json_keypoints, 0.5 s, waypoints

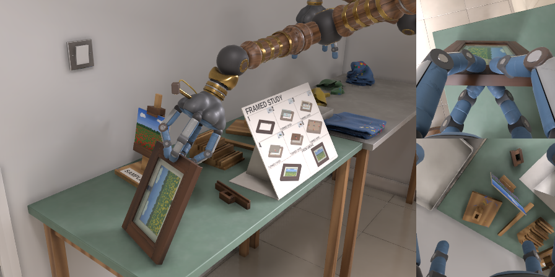R 717 -195 1131, 0 0 -100, 0 100 0, 195, tips 0 -110 179, 109 0 179, 0 109 179, -109 0 179. L 530 684 997, 10 61 -79, 78 44 44, 21, tips 0 21 175, 17 4 174, -5 -19 174, -20 -4 175. Base. Camera -210 1306 1433, 66 -65 -37, -70 -71 0
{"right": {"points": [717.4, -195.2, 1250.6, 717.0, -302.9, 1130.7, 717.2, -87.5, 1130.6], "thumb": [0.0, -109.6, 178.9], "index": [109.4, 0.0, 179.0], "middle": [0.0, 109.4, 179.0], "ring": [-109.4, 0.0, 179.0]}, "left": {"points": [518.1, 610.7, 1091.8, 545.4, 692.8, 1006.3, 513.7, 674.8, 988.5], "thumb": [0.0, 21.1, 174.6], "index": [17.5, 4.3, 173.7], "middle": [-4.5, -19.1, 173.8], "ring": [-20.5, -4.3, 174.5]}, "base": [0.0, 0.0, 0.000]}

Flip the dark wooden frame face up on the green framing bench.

{"right": {"points": [715.8, -196.7, 1250.6, 715.5, -304.3, 1130.6, 715.9, -88.9, 1130.7]}, "left": {"points": [511.5, 546.5, 1041.5, 532.8, 625.8, 953.0, 512.8, 614.5, 941.7], "thumb": [0.0, 10.9, 169.4], "index": [4.0, -3.9, 166.3], "middle": [3.5, -3.3, 165.0], "ring": [-2.2, 5.9, 163.0]}, "base": [0.1, 0.1, 0.000]}
